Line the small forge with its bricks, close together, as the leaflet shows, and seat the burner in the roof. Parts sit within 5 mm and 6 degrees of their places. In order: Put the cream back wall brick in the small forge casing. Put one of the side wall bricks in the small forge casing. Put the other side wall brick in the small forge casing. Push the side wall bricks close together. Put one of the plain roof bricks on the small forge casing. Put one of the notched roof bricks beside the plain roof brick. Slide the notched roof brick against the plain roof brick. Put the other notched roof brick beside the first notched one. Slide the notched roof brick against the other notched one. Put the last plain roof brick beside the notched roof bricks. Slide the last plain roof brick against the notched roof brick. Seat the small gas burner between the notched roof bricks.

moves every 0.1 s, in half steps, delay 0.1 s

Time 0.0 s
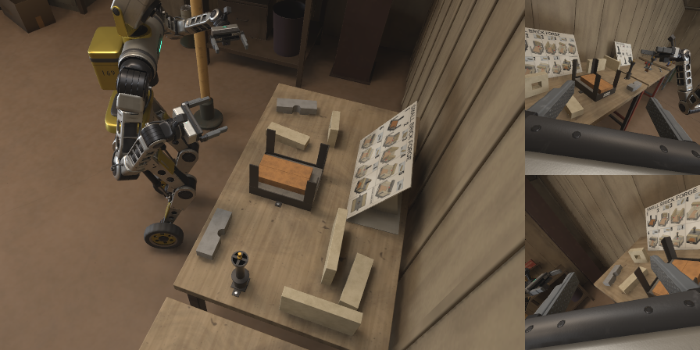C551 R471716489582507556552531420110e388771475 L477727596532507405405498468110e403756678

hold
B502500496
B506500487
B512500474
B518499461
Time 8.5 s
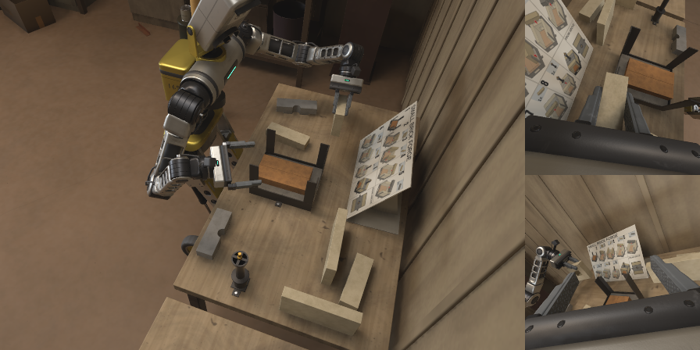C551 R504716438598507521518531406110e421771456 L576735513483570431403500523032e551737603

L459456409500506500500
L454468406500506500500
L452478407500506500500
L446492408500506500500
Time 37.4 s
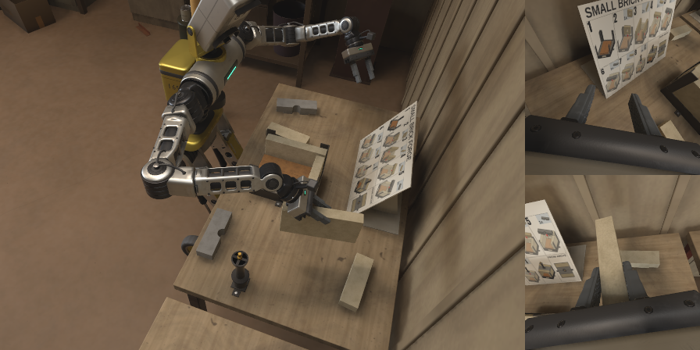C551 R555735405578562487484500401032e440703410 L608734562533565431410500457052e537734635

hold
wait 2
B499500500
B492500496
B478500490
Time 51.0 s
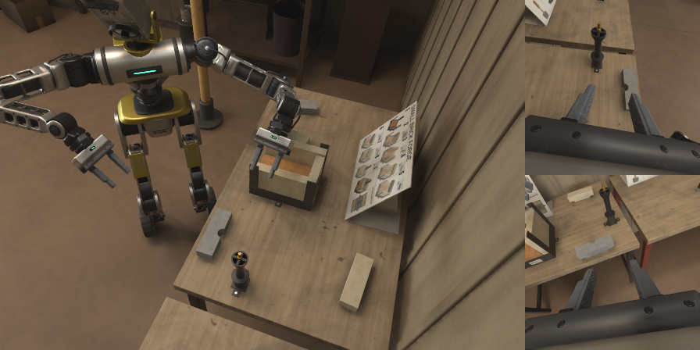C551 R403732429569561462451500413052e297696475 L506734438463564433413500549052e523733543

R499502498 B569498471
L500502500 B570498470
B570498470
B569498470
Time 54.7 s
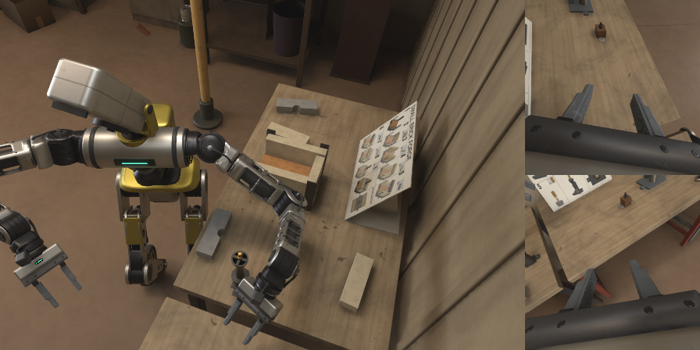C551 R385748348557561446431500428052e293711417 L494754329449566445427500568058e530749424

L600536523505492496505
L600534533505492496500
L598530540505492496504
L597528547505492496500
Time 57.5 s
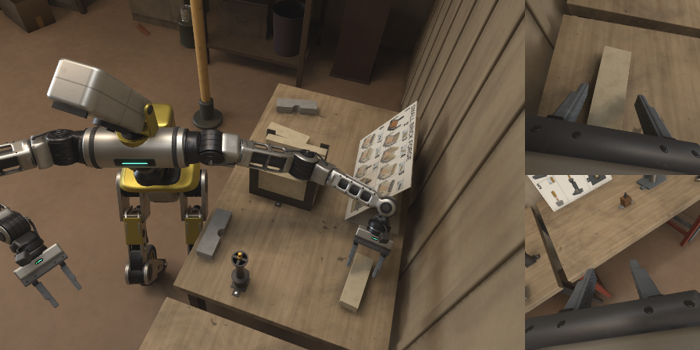C551 R385748348557561446431500428052e293712417 L586784385470573439410500544072e541740458

L489544478500500500497
L491534484
L493528488
L497516493
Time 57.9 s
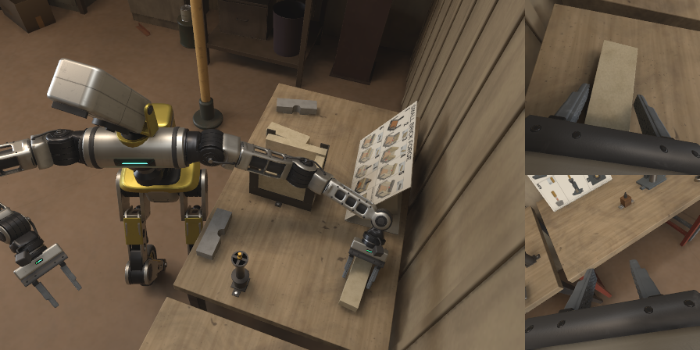C551 R385748348557561446431500428052e293711417 L584793381470573439410500544069e540745453

hold
hold
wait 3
L501498502
hold
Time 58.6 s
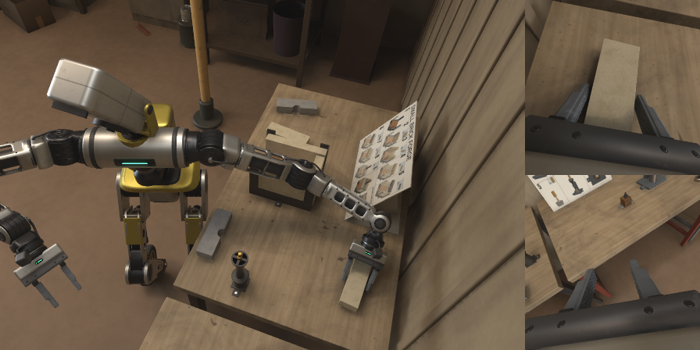C551 R385748348557561446431500428052e293712417 L584795380470573439410500544069e539746452

hold
hold
L500500500500500500460
L500500500500500500460
L500500500500500500460
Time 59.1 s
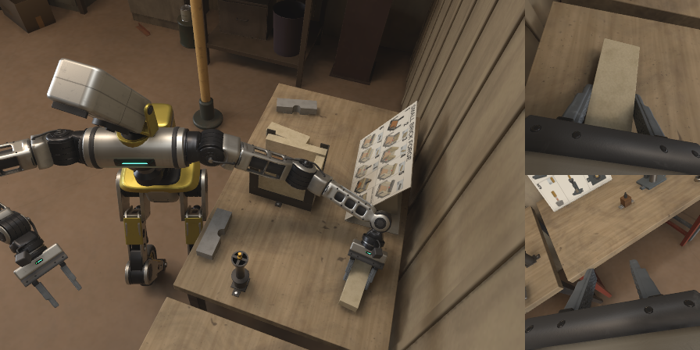C551 R385748348557561446431500428052e293712417 L584794380470573439410500544056e539746452

L500502500500500500490
L500494500500500500490
L500480500500500500490
L499456496
L496434495
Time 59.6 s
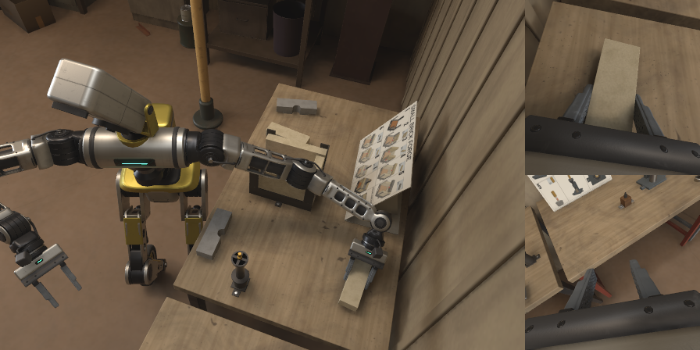C551 R385748348557562446431500428052e293712417 L584793380470573439410500544057e539745453

L481426484500504500500e510464520
L453432463498508501500
L435436444498510501500
L430436440500510500500
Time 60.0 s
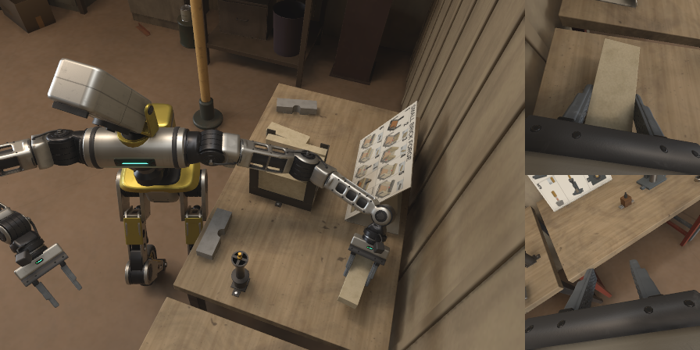C551 R385748348557562446431500428052e293712417 L579779376469573440411500546057e541739457

L435440444500510500500
L439446451498510501500
L445450455498510501500
L451454457498508501500
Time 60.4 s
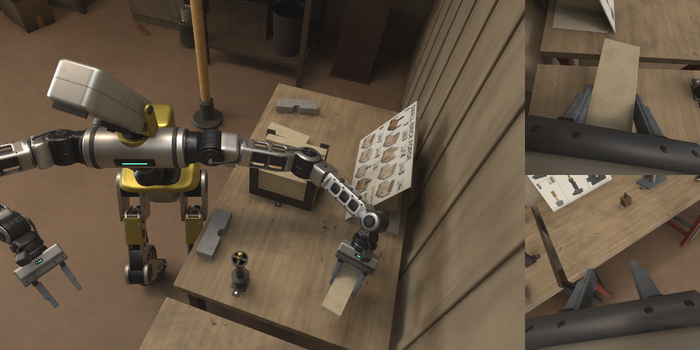C551 R385748348557562446431500428052e293712417 L564767364464574442415500553057e542734454

L452454457498508501500
L450454455500508500500
L441448448500510500500
L432440443498510501500
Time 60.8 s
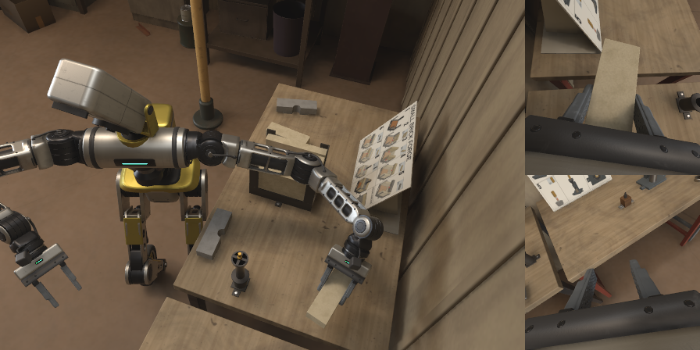C551 R385748348557562446431500428052e293712417 L554758354461574445418500558057e542734447

L429434440498510501500
L431434441498510501500
L434438442498512501500
L439444449498510501500
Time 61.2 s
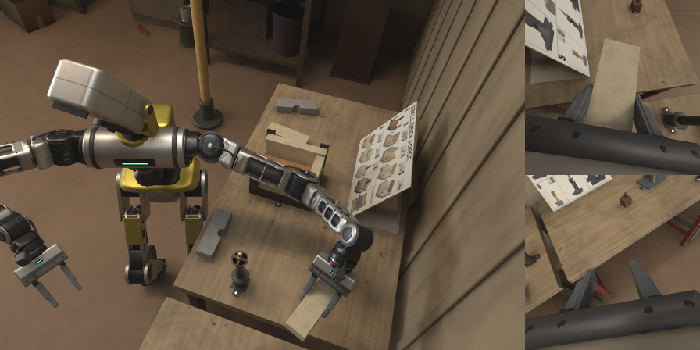C551 R385748348557562446431500428052e293712417 L539745342456574448423500564057e537736430

L453456463498506501500
L471472475498504501500
L487486488
hold
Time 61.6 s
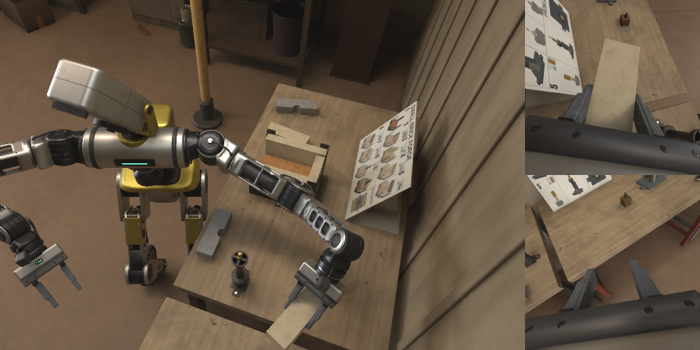C551 R385748348557562446431500428052e293712417 L529736333453573450427500568057e532733418

hold
R500498500 L500496500
R500490500e500488500 L500488500e500488500
R500474500e500472500 L500472500e500472500
R500458500e500460500 L501456502e500458500
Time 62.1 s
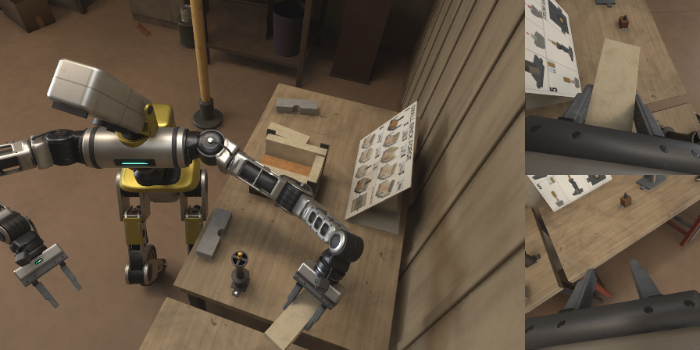C551 R385747348557562446431500428052e293711417 L528735333453573450427500568057e531731418

R498450501e500454500 L501448502e499452498
R498450501e500452500 L498448501e499450498
R500456500e500454500 L498456501e500454500
R500470500e500464500 L500470500e501466502
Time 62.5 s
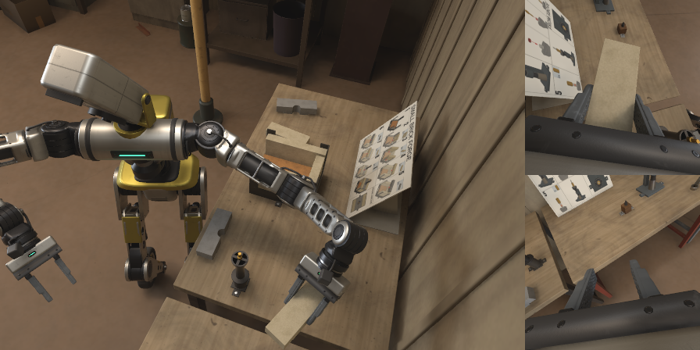C551 R385737348557562446431500428052e293701417 L528724333453573450427500568057e531722417

hold
L500496500
hold
hold
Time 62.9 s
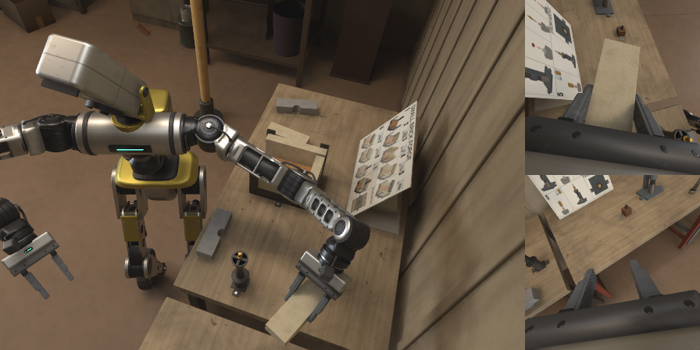C551 R385733348557562446431500428052e293697417 L528721333453573450427500568057e531718418

hold
hold
B499500505
B499500512
B500500521
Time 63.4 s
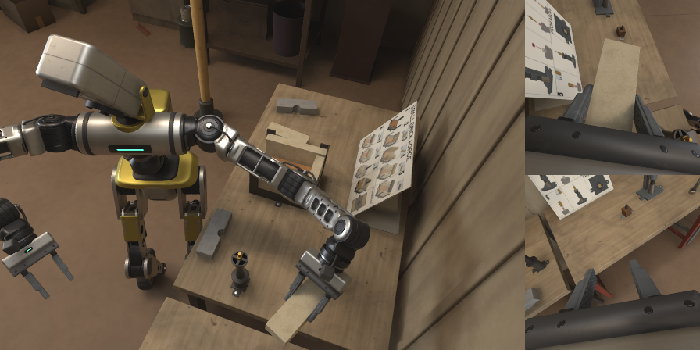C551 R386733348557562446431500427052e294697417 L528721333453573450427500568057e531718418

R503500501 L503498503 B501500529
B500500537
B500500544
B500500550
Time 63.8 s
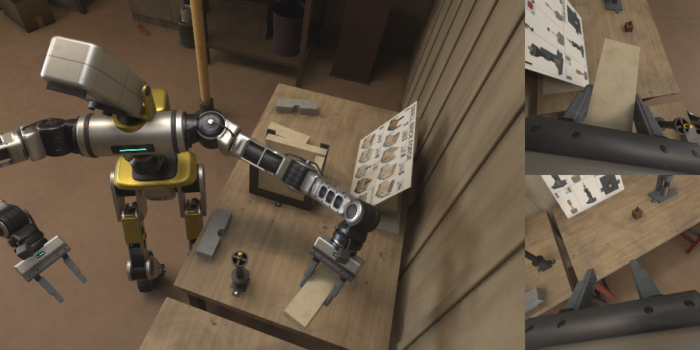C551 R396733346562562451438500422052e298697407 L540721343458573446421500562057e535718429

L501498502 B500500556
R502500499 B500500563
B500500568
L501498502 B500500572
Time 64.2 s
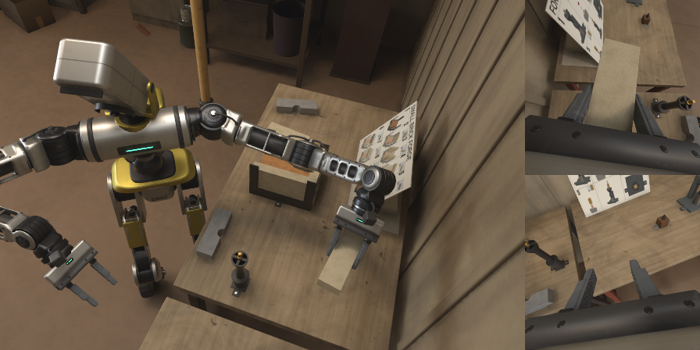C551 R417733345569562462452500412052e310697389 L559720367467573440412500548057e540718450

B500500576
B500500579
B500500581
B500500582
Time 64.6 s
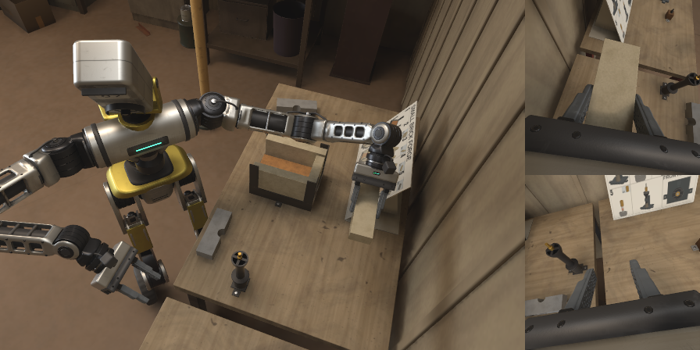C551 R445733349576562479473500404052e331696367 L578720403482573434404500526057e541718479

B500500583
B500500582
B500500581
L498498501502500499500 B500500579
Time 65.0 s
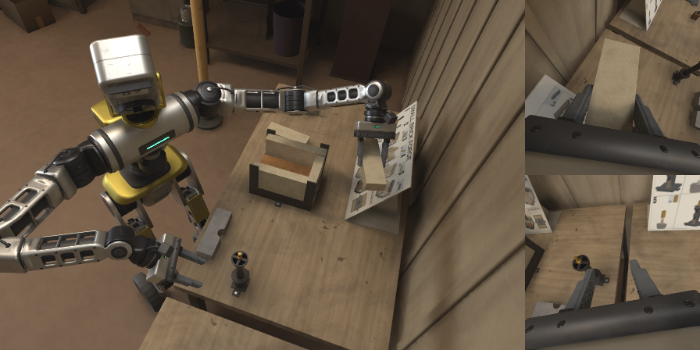C551 R473733361579562498498500400052e359696350 L589720446499573432400500502057e534718511

B500500576
L500498500 B500500573
B500500568
B500500563
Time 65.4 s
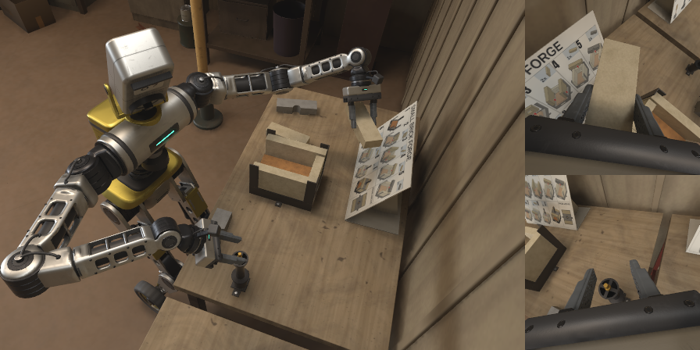C551 R497733378577562516521500402052e388696341 L589721487515573434402500478057e521717538

B500500557
B500500552
L499498498 B500500545
B500500537
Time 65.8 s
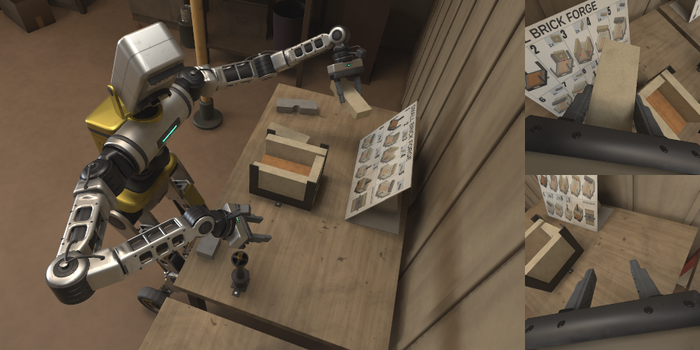C551 R511733394573562530538500407052e410696338 L583721518526573437408500461057e507717556

R499500498 B500500529
L499498498 B500500521
R499500496 L499498498 B500500513
R497500497 L500498496 B500500506
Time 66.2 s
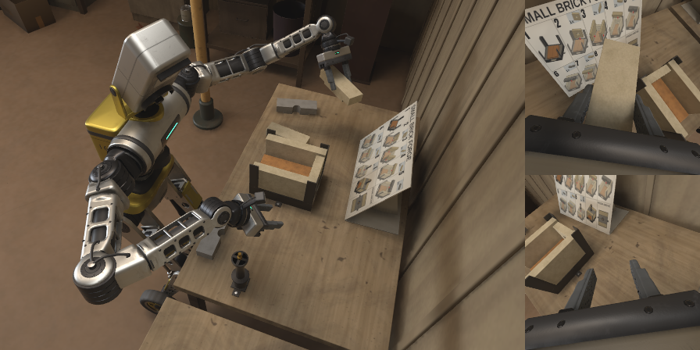C551 R518733403570562536546500411052e422697339 L578721534532573440412500453057e498717564

hold
hold
hold
hold
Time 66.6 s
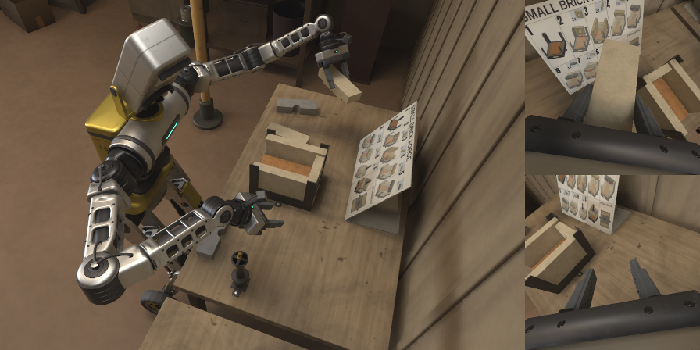C551 R518733404570562537547500412052e423697339 L577721535532574441412500452057e498717565

L493504488500506500500
L486512471500512500500
L479524448503520501500
L472532431503526501500
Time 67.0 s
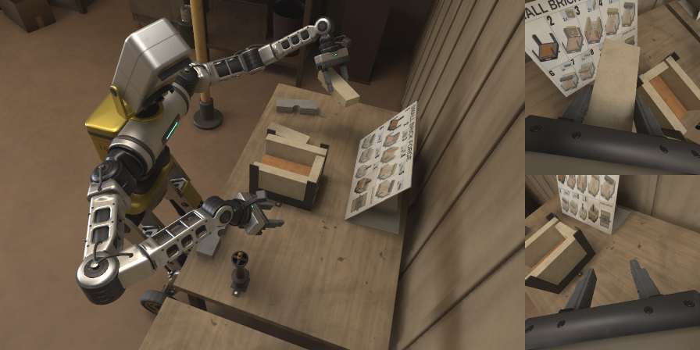C551 R518733404570562537547500412052e423697339 L575723531529574439410500457057e497719564

L465536419501532502500
L462538416501534502500
L461538414503534501500
L464540415503534501500
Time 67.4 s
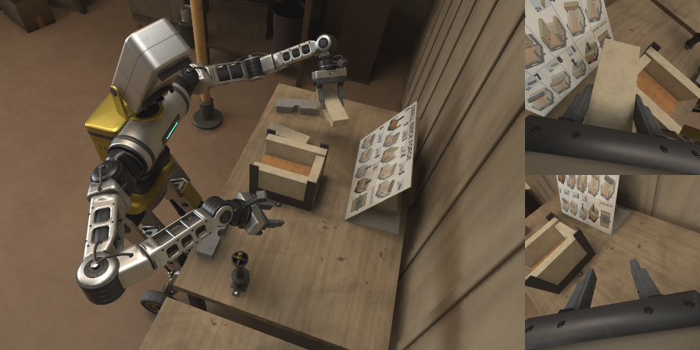C551 R518733404570562537547500412052e423697339 L568731513513575435402500480057e499724561

L464538415502536499500
L464538415502536499500
L462538416503534501500
L463540418503534501500
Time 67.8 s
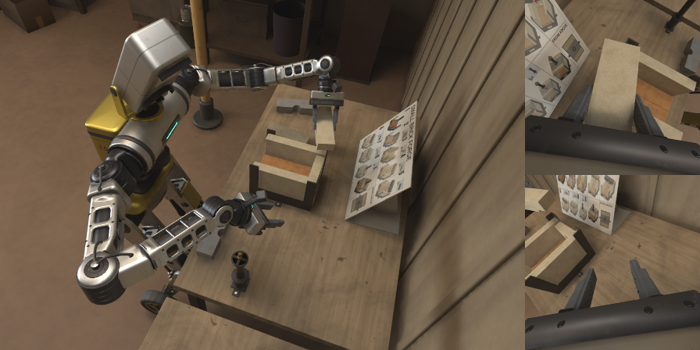C551 R518733404570562537547500412052e423697339 L561740494496576436400500507057e502730553

L467536423502532499500
L471532432502528499500
L478522451500520500500
L485514467500512500500
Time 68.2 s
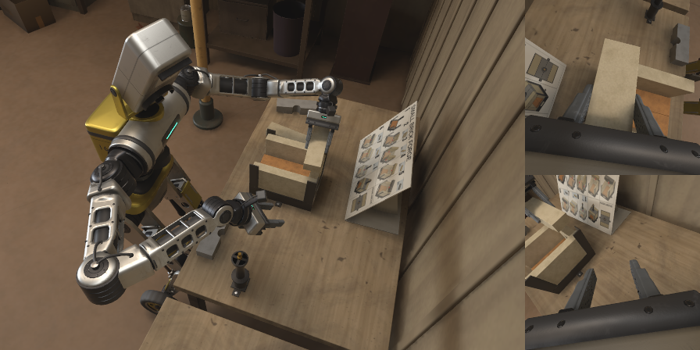C551 R518733404570562537547500412052e423697339 L554748478482578440404500529057e505734544

L492506486500506500500
hold
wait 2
L500498500
L502498499
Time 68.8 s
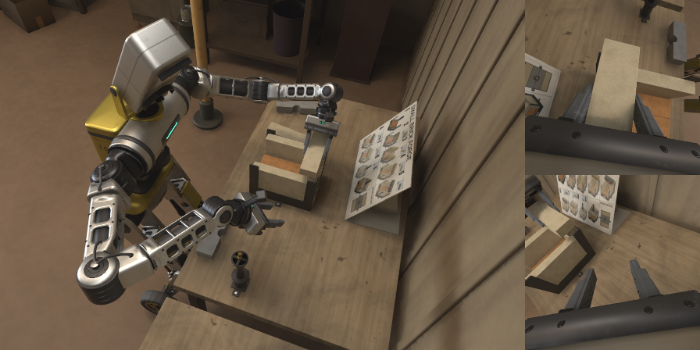C551 R518733404570561537547500412052e423697339 L552749475479578440405500533057e506735541

hold
hold
hold
L500512500
L500524500
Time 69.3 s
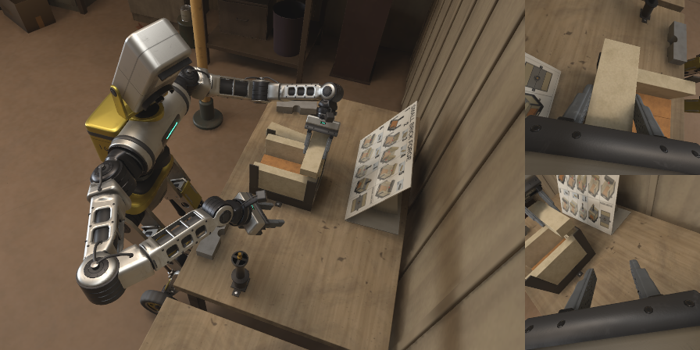C551 R518733404570561537547500412052e423697339 L553749475479578440405500533057e506735541

L499528498
L500522494
L500516494498502501500
L501512497496500501500
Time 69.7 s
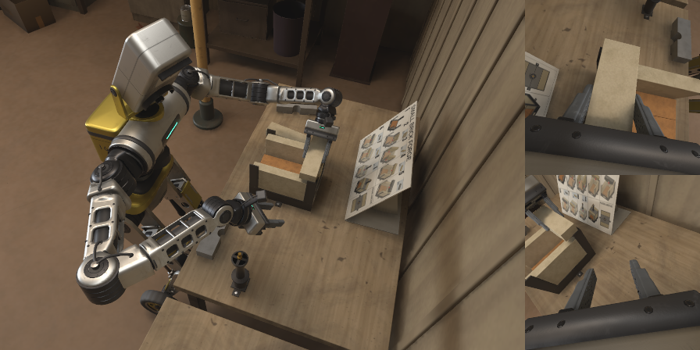C551 R518733404570562537547500412052e423697339 L553755475479578440405500533057e505737541

L501512497494500500500
L501512497494500500500e496504506
L499512498494500502500
L500512500496500501500
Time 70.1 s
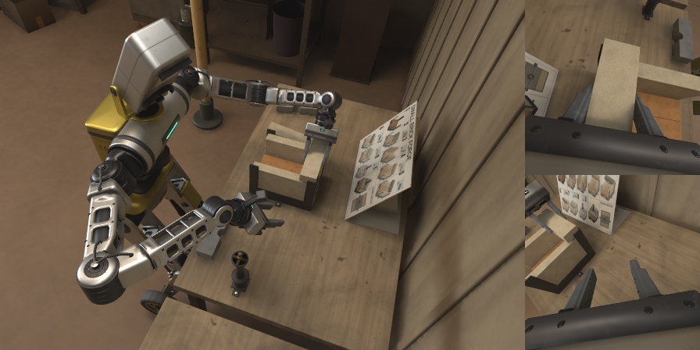C551 R518733404570562537547500412052e423697339 L553758475479575438406500533057e504738541

L500512500
L500510500498500501500
L500508500
hold
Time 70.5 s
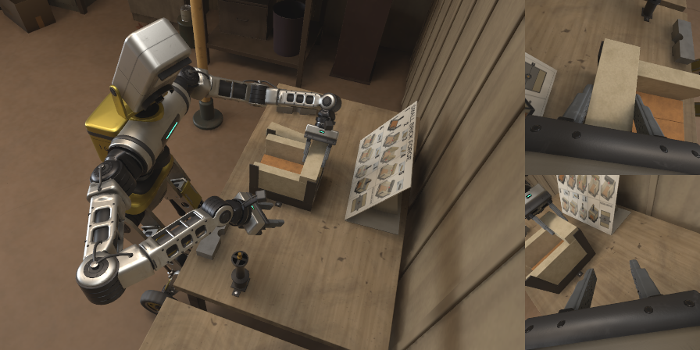C551 R518733404570561537547500412052e423697339 L553760475478574436406500533057e504739541

hold
L500500500
hold
hold
hold
L500498500
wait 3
L500500500500500500510
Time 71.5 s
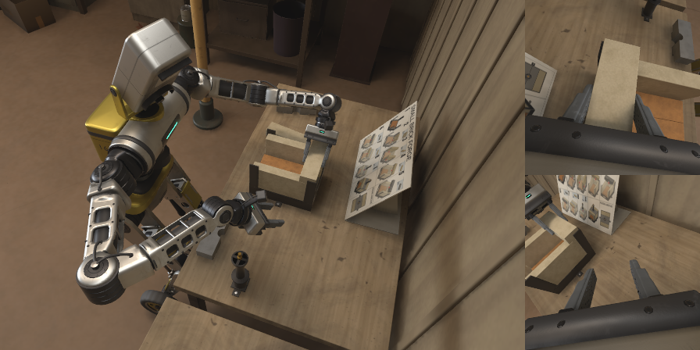C551 R518733404570561537547500412052e423697339 L553760475478574436406500533057e504739541

L500500500500500500506
hold
hold
R498500501500498500503 L500498500
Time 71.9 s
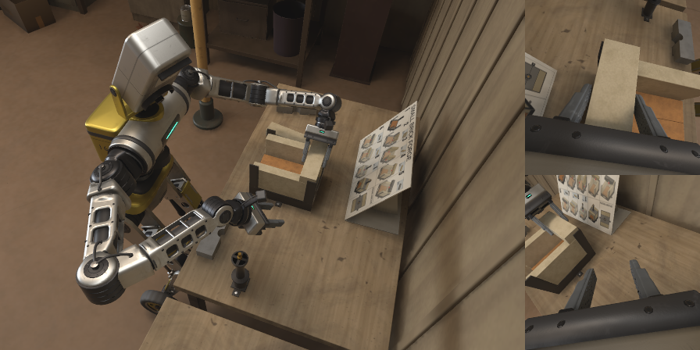C551 R518733404570561537547500412052e423697339 L553760475478574436406500533063e504739541

R489494504500494500500 L500486500
R476492510500488500507 L501470502500500500511
R457494517500480500500 L503448507
R442500523500474500509 L504432520500498500504
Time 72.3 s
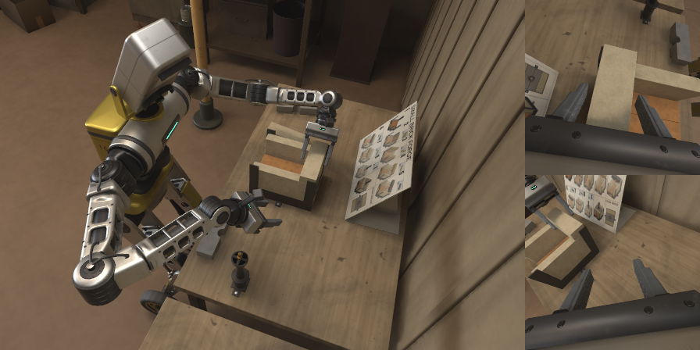C551 R514732406567562542553500415062e421697338 L553755475478574436406500533074e504738541

R433510527500470500500 L502424542500486500500
R427518527500466500508 L496428560498474501500
R427528523500464500500 L492448570496466501500
R431538515500466500504 L491468575496464501500
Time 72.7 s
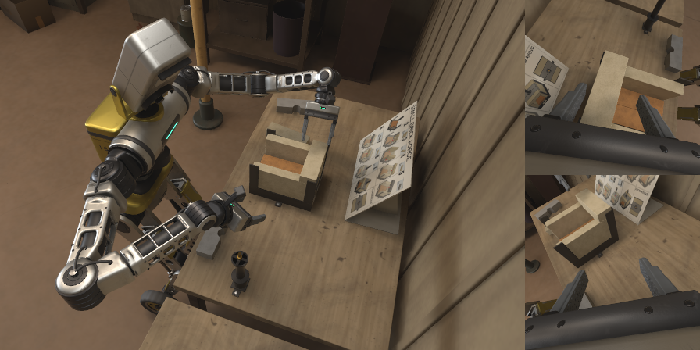C551 R499735411556561556571500430079e412701337 L553740485487573433402500520077e504733548

R434554507500466500500 L492484577496464501500
R437568504500466500500 L492492577496464500503
R441578502500470500500 L492500577496464500500
R443584503500474500500 L492506577496464500500
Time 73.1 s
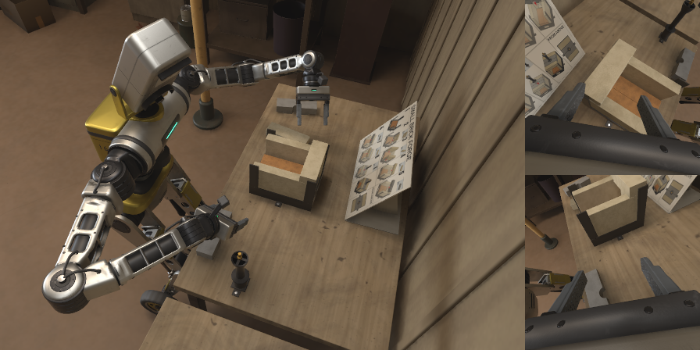C551 R485747412540561568586500449083e403706337 L551736502506571430400500492080e493733564

R444584505500478500500 L491512575498464501500
R445580507498482501500 L490514573498466501500
R452570510498486501500 L493516568497468499500e427486549
R460560512500490500500 L493518563497470499500e439518525
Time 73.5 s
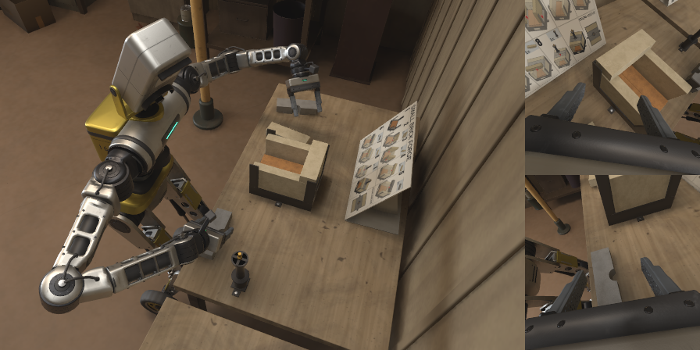C551 R473765414529561573593500463083e398709337 L549738518525569432406500466080e476730579

R466550512500492500500 L493524568497470499503e445546507
R476538510498494501500 L493528574497466499500e444556499
R485524506 L492532581497462499500
L490536584497462499500
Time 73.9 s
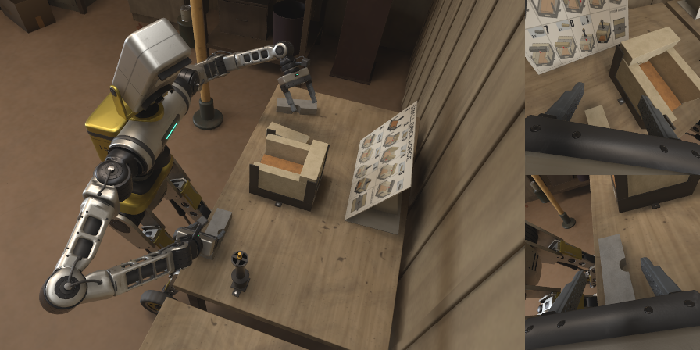C551 R467775416526561575595500468083e398711337 L547743533542567439417501444083e463737582

L489538584500462500500
R500500500 L490540582500462500500
L490542582497464499500
L488546582497464497500
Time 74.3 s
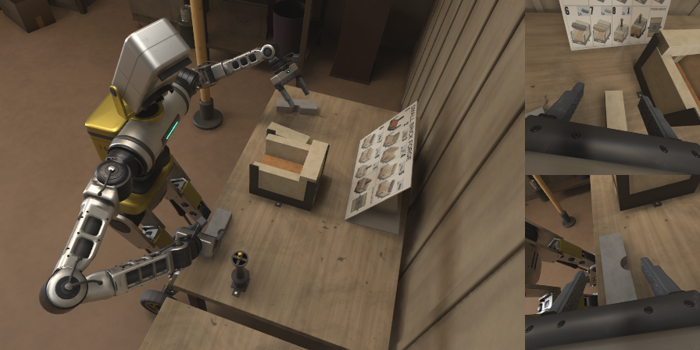C551 R466775416525562574595500468083e398711337 L545751551559565452436501423083e451748579

L489546584499462498500
L490546584499462498500
L490546582499462498500
L486548583499462496500
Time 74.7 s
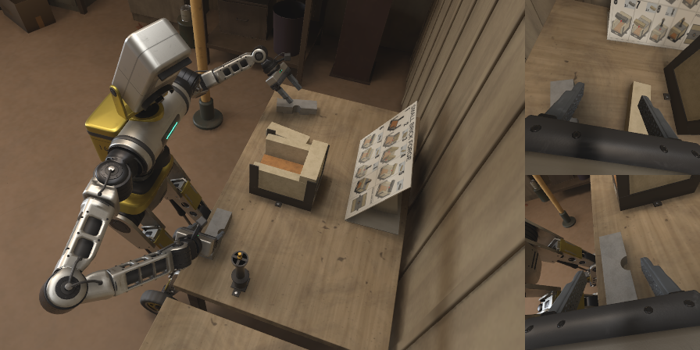C551 R466775416525562574595500468083e398711337 L542761569571563469460500408083e441756574

L487548581500464496500
L488550578501466497500
L489544565499472498500e481512484
L492534544499480498500
